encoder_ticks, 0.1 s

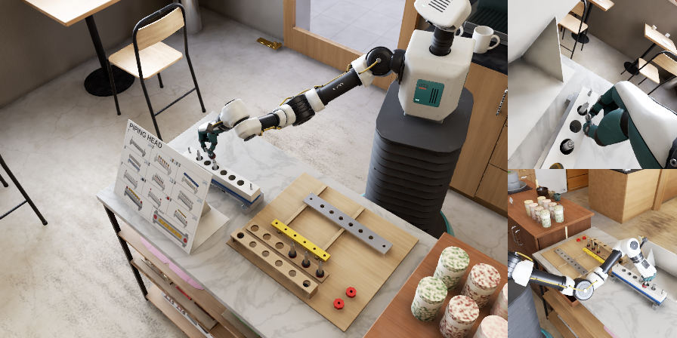R joints 44 47 73 1 -102 83, 468 -675 949, 20 -6 -98, -28 -96 0, 0, tips 15 36 124, 17 56 125, 7 45 62, -10 43 56, -22 41 51. Torso joints 264. Base. Camera 1520 45 2160, -61 -32 -73, -40 91 -6
2550,2587,2878,2061,890,2997,0,15,36,124,17,56,125,7,45,62,-10,43,56,-22,41,51,264,0,0,2048

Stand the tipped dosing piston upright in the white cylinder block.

2552,2586,2876,2061,889,2996,0,16,44,121,18,47,122,6,45,62,-10,43,56,-21,41,51,264,0,0,2048
